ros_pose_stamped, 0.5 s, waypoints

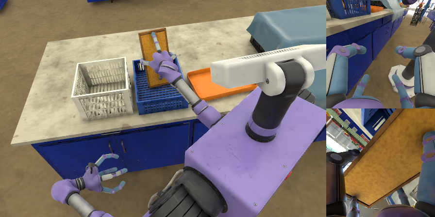R 823 -347 1052, 85 -42 -32, 45 89 1, 157, tips 0 -89 179, 140 -2 162, 2 88 179, -136 1 166. L 508 224 798, -18 -92 -34, -68 -13 72, 117, tips 0 68 179, 68 0 179, 0 -68 179, -68 0 179. Camera -63 362 1854, 51 -42 -75, -68 -73 -5
right_pose: {position: {x: 0.8231, y: -0.3466, z: 1.0519}, orientation: {x: 0.192, y: 0.789, z: -0.130, w: 0.570}}
right_gripper: {position: 0.1569}
right_thumb: {thumb_x: 0.0000, thumb_y: -0.0889, thumb_z: 0.1793}
right_index: {index_x: 0.1401, index_y: -0.0016, index_z: 0.1624}
right_middle: {middle_x: 0.0024, middle_y: 0.0876, middle_z: 0.1789}
right_ring: {ring_x: -0.1363, ring_y: 0.0014, ring_z: 0.1659}
left_pose: {position: {x: 0.5082, y: 0.2238, z: 0.7985}, orientation: {x: 0.738, y: -0.353, z: 0.143, w: 0.556}}
left_gripper: {position: 0.1171}
left_thumb: {thumb_x: 0.0000, thumb_y: 0.0685, thumb_z: 0.1788}
left_index: {index_x: 0.0682, index_y: 0.0000, index_z: 0.1787}
left_middle: {middle_x: 0.0000, middle_y: -0.0682, middle_z: 0.1787}
left_ring: {ring_x: -0.0682, ring_y: 0.0000, ring_z: 0.1786}

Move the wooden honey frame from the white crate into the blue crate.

right_pose: {position: {x: 0.7909, y: -0.3193, z: 1.0074}, orientation: {x: 0.266, y: 0.904, z: -0.092, w: 0.320}}
right_gripper: {position: 0.1424}
right_thumb: {thumb_x: 0.0000, thumb_y: -0.0564, thumb_z: 0.1774}
right_index: {index_x: 0.1318, index_y: -0.0002, index_z: 0.1685}
right_middle: {middle_x: -0.0018, middle_y: 0.0376, middle_z: 0.1719}
right_ring: {ring_x: -0.1289, ring_y: 0.0002, ring_z: 0.1714}
left_pose: {position: {x: 0.5079, y: 0.2239, z: 0.7987}, orientation: {x: 0.738, y: -0.353, z: 0.143, w: 0.556}}
left_gripper: {position: 0.1173}
left_thumb: {thumb_x: 0.0000, thumb_y: 0.0688, thumb_z: 0.1788}
left_index: {index_x: 0.0684, index_y: 0.0000, index_z: 0.1788}
left_ring: {ring_x: -0.0682, ring_y: 0.0000, ring_z: 0.1787}
